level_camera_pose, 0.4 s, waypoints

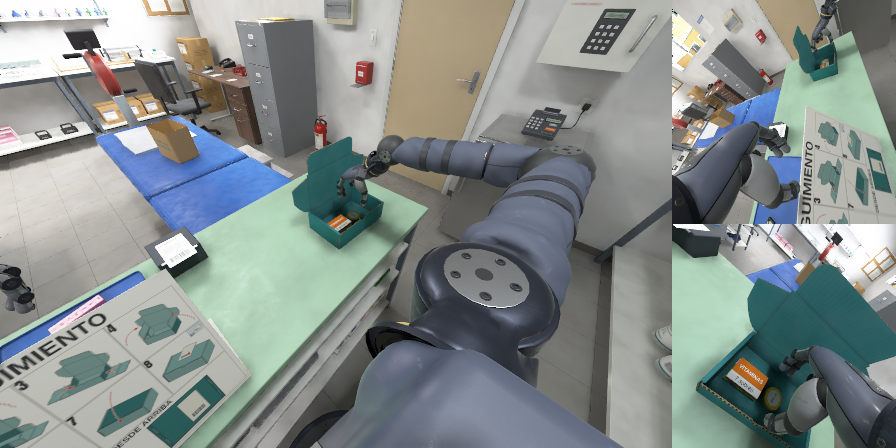R 54 464 597, 3 100 1, -76 1 65, 66, tips 15 7 125, 24 87 125, 6 87 126, -10 40 66, -21 39 59. L -404 271 109, 0 100 0, -17 0 -99, 42, tips 15 -18 124, 24 -75 125, 7 -75 125, -10 -41 66, -21 -39 60. Base. Head -50 44. Camera 602, 0 70 72, 100 0 0
R514616399503600501424501565066t500500500i500500500m500500500r500500500l500500500 L399568277500600500483500401042t500500500i500500500m500500500r500500500l500500500 B500500500 E500500

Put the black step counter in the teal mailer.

R507607374504600497415505553066t500499500i500501500l501500499 Lt500500501m500500501l499500499
